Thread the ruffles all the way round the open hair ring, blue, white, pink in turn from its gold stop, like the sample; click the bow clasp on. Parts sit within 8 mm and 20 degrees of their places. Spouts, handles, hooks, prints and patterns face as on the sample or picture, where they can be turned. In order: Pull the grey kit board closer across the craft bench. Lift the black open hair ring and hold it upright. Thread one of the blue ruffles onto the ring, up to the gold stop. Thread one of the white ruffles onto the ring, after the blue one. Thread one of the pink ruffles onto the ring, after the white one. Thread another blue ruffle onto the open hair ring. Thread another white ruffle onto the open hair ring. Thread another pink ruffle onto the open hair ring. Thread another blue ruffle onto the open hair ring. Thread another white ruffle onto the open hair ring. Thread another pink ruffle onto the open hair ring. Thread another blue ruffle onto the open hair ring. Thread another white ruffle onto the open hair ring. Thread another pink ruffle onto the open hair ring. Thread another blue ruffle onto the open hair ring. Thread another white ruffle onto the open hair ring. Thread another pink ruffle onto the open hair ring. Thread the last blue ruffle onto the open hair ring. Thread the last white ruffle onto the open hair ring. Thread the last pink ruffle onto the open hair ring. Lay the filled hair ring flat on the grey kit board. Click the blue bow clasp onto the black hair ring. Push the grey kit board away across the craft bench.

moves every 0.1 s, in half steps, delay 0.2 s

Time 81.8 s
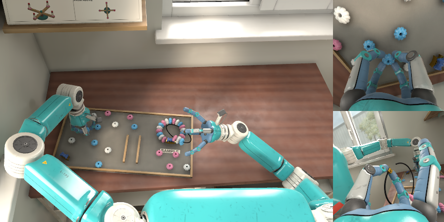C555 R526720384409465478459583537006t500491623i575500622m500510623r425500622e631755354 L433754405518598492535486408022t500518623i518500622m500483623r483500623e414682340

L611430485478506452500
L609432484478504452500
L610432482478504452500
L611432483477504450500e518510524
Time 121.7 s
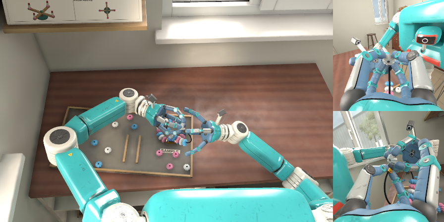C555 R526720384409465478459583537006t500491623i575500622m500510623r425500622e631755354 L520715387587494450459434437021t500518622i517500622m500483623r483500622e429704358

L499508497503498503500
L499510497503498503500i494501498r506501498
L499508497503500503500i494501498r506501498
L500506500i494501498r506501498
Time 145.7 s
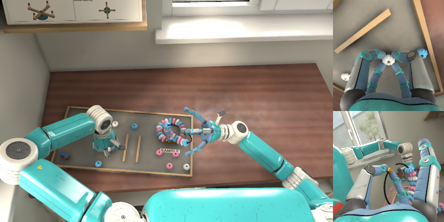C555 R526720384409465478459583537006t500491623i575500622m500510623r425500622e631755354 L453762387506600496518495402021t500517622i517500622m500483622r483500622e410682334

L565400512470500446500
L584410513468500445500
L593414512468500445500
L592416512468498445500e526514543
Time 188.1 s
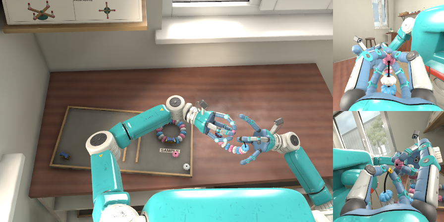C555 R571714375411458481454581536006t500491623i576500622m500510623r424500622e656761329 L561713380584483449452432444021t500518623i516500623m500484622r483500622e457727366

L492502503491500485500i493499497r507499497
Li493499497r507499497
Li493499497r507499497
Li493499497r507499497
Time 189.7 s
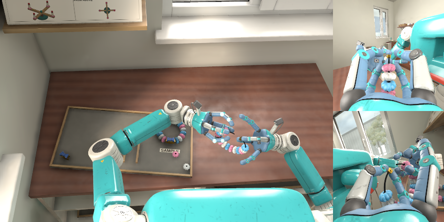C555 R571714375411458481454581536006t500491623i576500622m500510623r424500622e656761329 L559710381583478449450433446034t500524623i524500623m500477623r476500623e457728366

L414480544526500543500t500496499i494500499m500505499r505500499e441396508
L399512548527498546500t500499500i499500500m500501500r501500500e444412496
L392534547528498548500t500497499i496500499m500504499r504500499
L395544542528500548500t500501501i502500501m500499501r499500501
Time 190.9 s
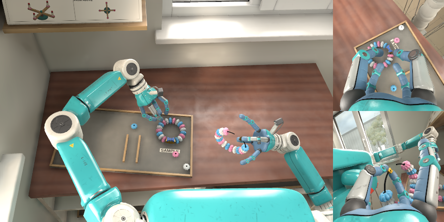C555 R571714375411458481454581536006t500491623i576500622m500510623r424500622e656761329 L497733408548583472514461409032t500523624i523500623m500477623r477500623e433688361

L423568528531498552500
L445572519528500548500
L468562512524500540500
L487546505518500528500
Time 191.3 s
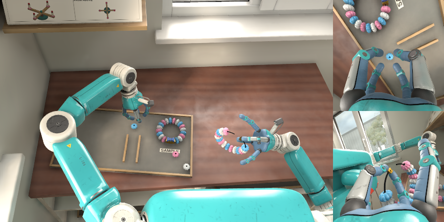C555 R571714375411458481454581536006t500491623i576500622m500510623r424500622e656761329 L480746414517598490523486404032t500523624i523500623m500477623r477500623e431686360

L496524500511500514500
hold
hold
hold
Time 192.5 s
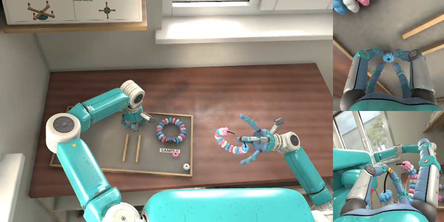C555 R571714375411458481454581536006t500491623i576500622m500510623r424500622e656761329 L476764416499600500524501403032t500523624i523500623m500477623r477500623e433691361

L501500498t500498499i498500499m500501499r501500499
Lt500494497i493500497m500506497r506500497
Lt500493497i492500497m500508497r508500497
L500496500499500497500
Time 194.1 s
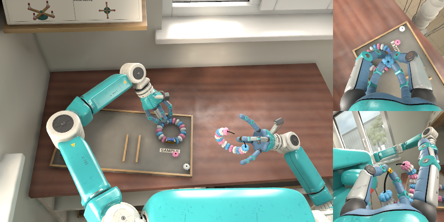C555 R571714375411458481454581536006t500491623i576500622m500510623r424500622e656761328 L512728401559573465506452412021t500517623i517500623m500483623r483500623e436690363

L595432460477502459500
L595432460475502458500
L595434460475500458500e532532517
L596438459477500459500
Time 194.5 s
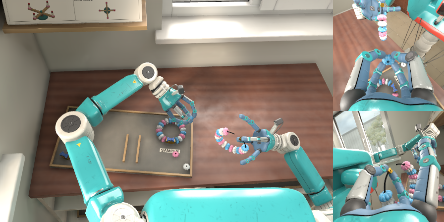C555 R571714375411458481454581536006t500491623i576500622m500510623r424500622e656761328 L533713393577544453488438422021t500517623i517500623m500483623r483500623e442696367

L602454450475502458500
L603476444475502458500
L587500450479500464500
L564518461486500474500
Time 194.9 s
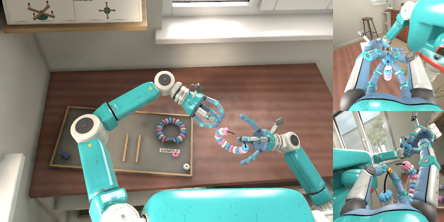C555 R571714375411458481454581536006t500491623i576500622m500510623r424500622e656761329 L555703383585509448467432435021t500517623i517500623m500483623r483500623e451708370

L538530476491500485500
L517530486e511524496
L505520494
L501506498
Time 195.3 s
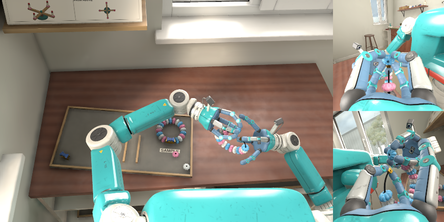C555 R571714375411458481454581536006t500491623i576500622m500510623r424500622e656761329 L565708377585494447458432440021t500517623i517500623m500483623r483500623e458719369

hold
hold
L500504500501500503500
L500510500502500505500
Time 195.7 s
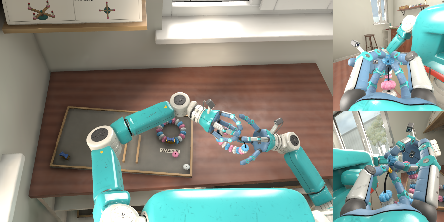C555 R571714375411458481454581536006t500491623i576500622m500510623r424500622e656761329 L565709377585495448458432440021t500517623i517500623m500483623r483500623e458719369

L498512499502500505500
L498510499503500503500
L497506501
L497502501
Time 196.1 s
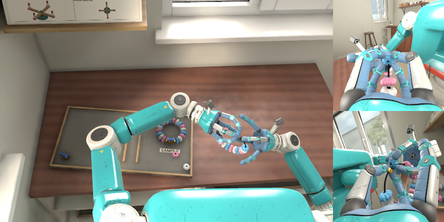C555 R571714375411458481454581536006t500491623i576500622m500510623r424500622e656761329 L565711377585498447460432439021t500517623i517500623m500483623r483500623e457719369

L495498502
L493496501
L492498503497500497500
L489500504495500491500
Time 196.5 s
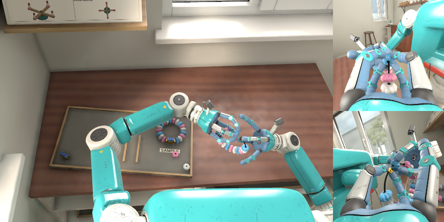C555 R571714375411458481454581536006t500491623i576500622m500510623r424500622e656761329 L564712378585498448461432438021t500517623i517500623m500483623r483500623e457719369

L489500506491500485500
L489500506489500482500
L489504506486502478500
L489506504487502476500
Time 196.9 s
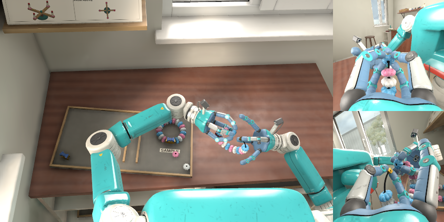C555 R571714375411458481454581536006t500491623i576500622m500510623r424500622e656761329 L562712380585489448455432442021t500517623i517500623m500483623r483500623e457723368

L492504503489500482500
L495502502492500488500
L497500501495500491500
hold
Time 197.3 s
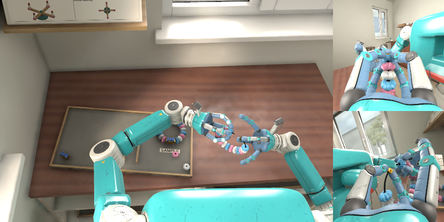C555 R571714375411458481454581536006t500491623i576500622m500510623r424500622e656761329 L559713381582472449445434448021t500517623i517500623m500483623r483500623e459733364

L499496497500500500500
Lt500496498i493499497m501507497r507499497
Lt500497499i495499498m500506498r505499498
L500498500t500499499i498500499m500502499r502500499
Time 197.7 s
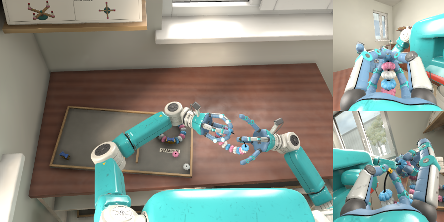C555 R571714375411458481454581536006t500491623i576500622m500510623r424500622e656761329 L559713381581469450444435449021t500517623i517500623m500483623r483500623e460735363

L498498499t500501500i501500500m500499500r499500500
Lt500502500i502500500m500498500r498500500
Lt500503500i503500500m500497500r497500500
Lt500504500i504500500m500496500r496500500
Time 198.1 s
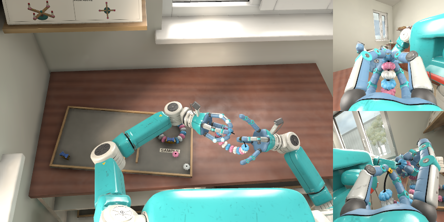C555 R571714375411458481454581536006t500491623i576500622m500510623r424500622e656761329 L559713381581469450444435449023t500518623i518500623m500482623r482500623e460734363

L501496498501500503500t500505500i505500500m500495500r495500500
L503484497505500509500t500504500i504500500
L502468496511500518500i503500500
L481456509515498529500
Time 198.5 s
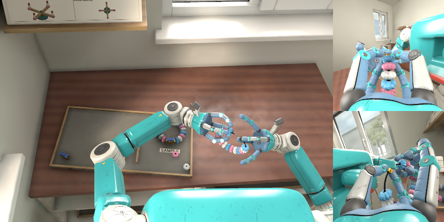C555 R571714375411458481454581536006t500491623i576500622m500510623r424500622e656761329 L559712381582472449445434448033t500524623i523500623m500477623r477500623e459733364

L451454524517494539500t500499500i499500500m500501500r501500500
L430476538520490551500i499500500e430380509
L420506544520486562500
L424534535519484564500
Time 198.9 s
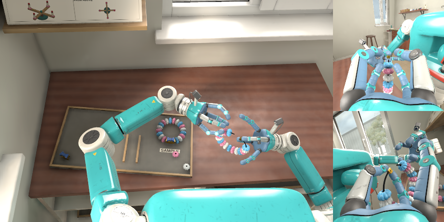C555 R571714375411458481454581536006t500491623i576500622m500510623r424500622e656761329 L550706386587504451468429437034t500524623i524500623m500476623r476500623e448712368

L436554519519482564500
L455566488520484567500
L468572461520484567500
L479576442520484567500e490410484
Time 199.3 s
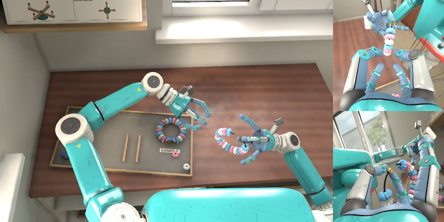C555 R571714375411458481454581536006t500491623i576500622m500510623r424500622e656761328 L537716391581545463505431427033t500523623i523500623m500477623r477500623e439697365

L484578435518484566500
L489578438518484566500
L491578447521484565500
L495578463519484564500
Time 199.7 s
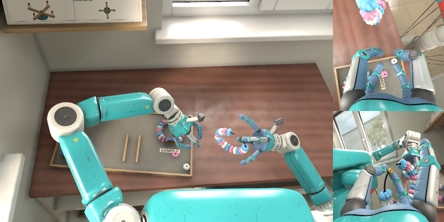C555 R571714375411458481454581536006t500491623i576500622m500510623r424500622e656762329 L532737378547587482547459422033t500523623i523500623m500477623r477500623e440675363

L498574475518484561500
L501556489515486549500
L500536496512490532500
L499516497506496516500
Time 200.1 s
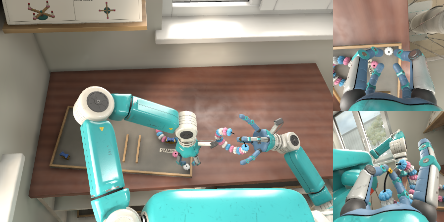C555 R571714375411458481454581536006t500491623i576500622m500510623r424500622e656761329 L530753372507600498565494425033t500523623i523500623m500477623r477500623e462665369

L501504498
hold
hold
L495504497t500504500i504500500m500495500r495500500
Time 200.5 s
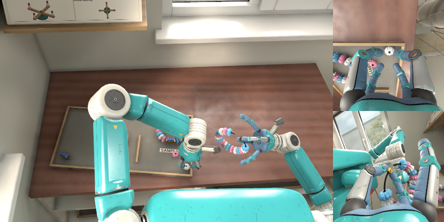C555 R571714375411458481454581536006t500491623i576500622m500510623r424500622e656761329 L530755372499600500567501426033t500523623i523500623m500477623r477500623e467665370

L488510497t500505500i505500500m500494500r494500500
L486514498
L486516496i503500500e495504502
L490522498t500501500e498506504
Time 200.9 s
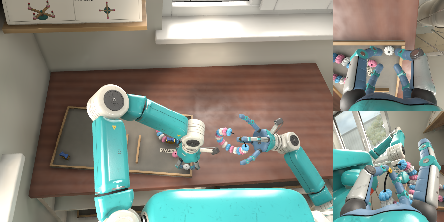C555 R571714375411458481454581536006t500491623i576500622m500510623r424500622e656761329 L528757372500600500567500426041t500527623i527500623m500473623r473500623e466666370

L492526498
L494530499
L498526499
L501514498
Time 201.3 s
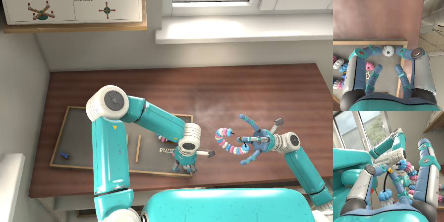C555 R571714375411458481454581536006t500491623i576500622m500510623r424500622e656761329 L526763372500600500567500426044t500528623i529500623m500471623r471500623e466668371

L501504498
hold
hold
L500498500t500495500i496500500m500505500r504500500
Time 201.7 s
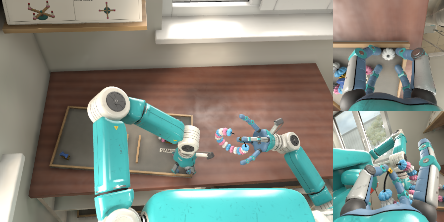C555 R571714375411458481454581536006t500491623i576500622m500510623r424500622e656761329 L526765372500600500567500426044t500528623i528500623m500471623r471500623e466671372

L500496500
Lt500495500i496500500r504500500
L498496499t500497500i496500500m500504500r504500500
L492496498t500497499i496500499m500504499r504500499
L486496498t500494498i491500497m500509497r509500497
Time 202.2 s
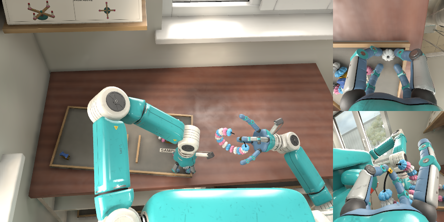C555 R571714375411458481454581536006t500491623i576500622m500510623r424500622e656761329 L526765372500600500567500426035t500524623i525500623m500476623r475500623e466670372

L483496499t500495498i494500498m500506498r505500498
L485498500t500498499i497500499m500502499r502500499
L489498499t500502501i502500501m500497501r497500501
L494498499t500503501i504500501m500495501r495500501
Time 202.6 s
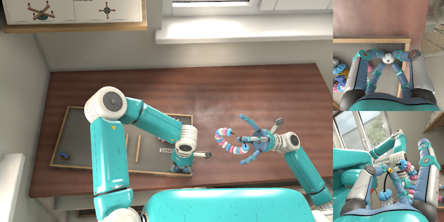C555 R571714375411458481454581536006t500491623i576500622m500510623r424500622e656761329 L524765372500600500567500426024t500520622i520500622m500482621r481500621e464670371

Lt500504501i505500501m500494502r494500502
Lt500505500i505500500m500494501r495500501
Li504500500m500495501
Lr497500500
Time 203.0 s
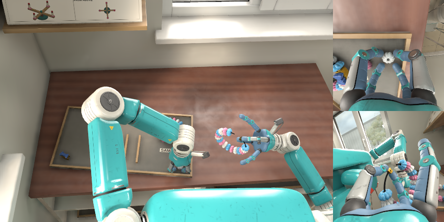C555 R571714375411458481454581536006t500491623i576500622m500510623r424500622e656761329 L522765372500600500567500426031t500523623i523500623m500478622r478500622e463670371

Lt500501500
L505498498
L509500500t500496500i497500500m500504500r503500500
Lt500489500i489500500m500511500r510500500
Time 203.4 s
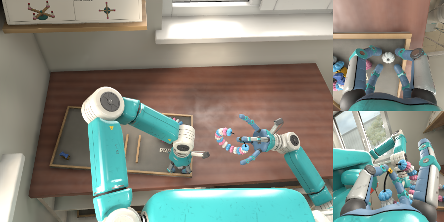C555 R571714375411458481454581536006t500491623i576500622m500510623r424500622e656761329 L523765372500600500567500426039t500527623i527500623m500474623r473500622e463670371

L503500499m500510500
Lt500497499i496500499m500504498r503500499
Lt500494497i493500497m500508496r507500497
hold
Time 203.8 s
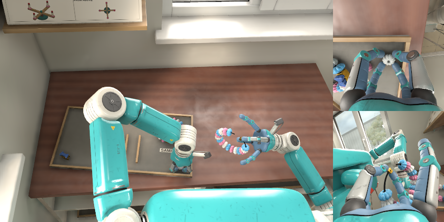C555 R571714375411458481454581536006t500491623i576500622m500510623r424500622e656761329 L524765372500600500567500425024t500519623i519500623m500482623r481500623e464670371

Lm500506498
Lt500495499r505500499
L498496499
L498478499498502490500
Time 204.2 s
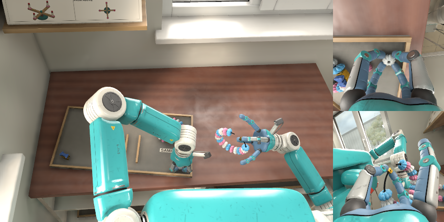C555 R571714375411458481454581536006t500491623i576500622m500510623r424500622e656761329 L524765372500600500567500426022t500519622i518500622m500483622r482500622e464671371

L499454502494506480500
L504422511489510462500
L511398523484514449500
L519390540483516441500
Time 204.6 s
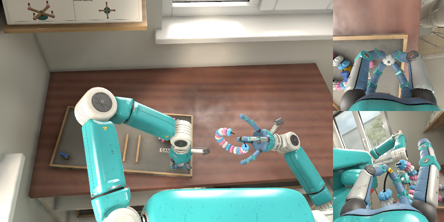C555 R571714375411458481454581536006t500491623i576500622m500510623r424500622e656761329 L524759373510599497564491424022t500518623i518500622m500483622r482500622e458669370

L526394554483516441500
L531396561481516441500t500495498i496500499r506500498
L534396560482518439500
L538396551483518437500e505554513
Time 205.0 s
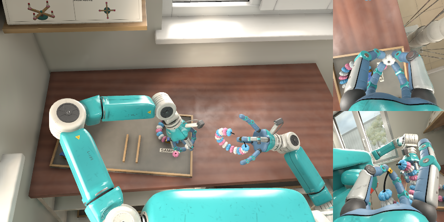C555 R571714375411458481454581536006t500491623i576500622m500510623r424500622e656761329 L530733384554582479541453422022t500518623i518500622m500483622r482500622e438677363

L548398533483518437500e523556522
L565406503481518436500e529562522
L576420474481518436500e537572524
L592444450480518438500
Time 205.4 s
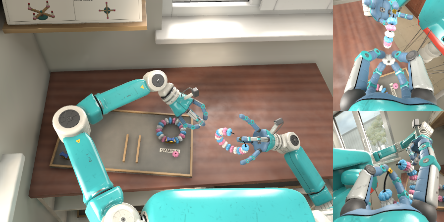C555 R571714375411458481454581536006t500491623i576500622m500510623r424500622e656761328 L541711391581545462503432426022t500518623i518500622m500483622r482500623e441689366

L598472440481516441500
L584498446485512451500
L560518462490508465500
L535528477496504480500
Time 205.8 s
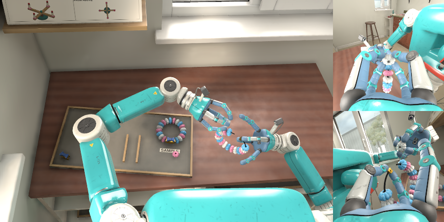C555 R571714375411458481454581536006t500491623i576500622m500510623r424500622e656761329 L560703380586503449466430437022t500518623i518500622m500483622r482500623e453710370

L517532488499502493500
L505520494
L502506496
hold
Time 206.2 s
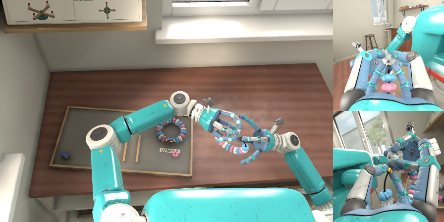C555 R571714375411458481454581536006t500491623i576500622m500510623r424500622e656761329 L565708377585494448458432439022t500518623i518500622m500483622r482500623e457719369

hold
L501506498501500503500
L500512500502500505500m500505499r506500497
L500512500502500505500
